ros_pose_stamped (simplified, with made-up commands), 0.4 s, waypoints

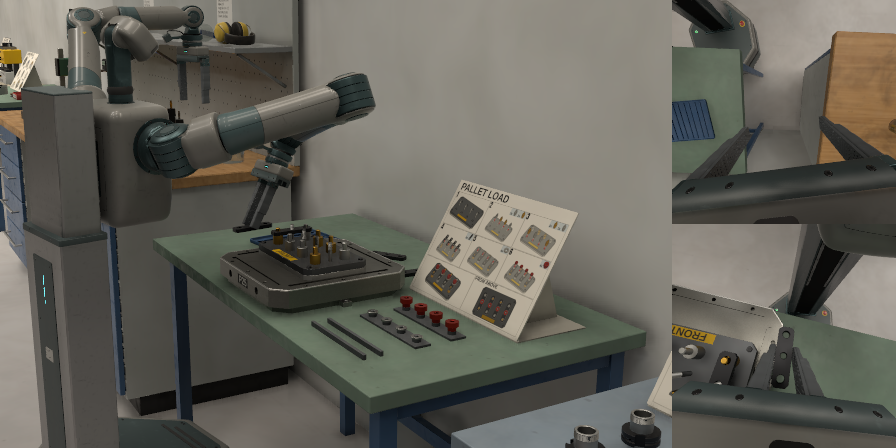R 325 -171 130, -46 4 -89, 9 100 0, 30. L 540 469 393, 0 0 -100, 0 100 0, 128. Base. Camera -980 -2135 703, 61 75 -24, 78 -63 0
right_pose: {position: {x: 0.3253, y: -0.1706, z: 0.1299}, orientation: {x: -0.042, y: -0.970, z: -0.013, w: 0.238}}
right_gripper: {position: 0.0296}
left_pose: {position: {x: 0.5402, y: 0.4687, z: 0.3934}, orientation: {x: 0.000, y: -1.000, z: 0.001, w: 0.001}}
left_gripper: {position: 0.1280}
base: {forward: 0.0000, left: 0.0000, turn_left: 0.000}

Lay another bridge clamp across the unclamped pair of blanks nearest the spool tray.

right_pose: {position: {x: 0.3589, y: -0.3132, z: 0.1861}, orientation: {x: -0.078, y: -0.967, z: -0.019, w: 0.242}}
right_gripper: {position: 0.0196}
left_pose: {position: {x: 0.5403, y: 0.4681, z: 0.3937}, orientation: {x: 0.000, y: -1.000, z: 0.001, w: 0.000}}
base: {forward: 0.0000, left: 0.0001, turn_left: 0.000}
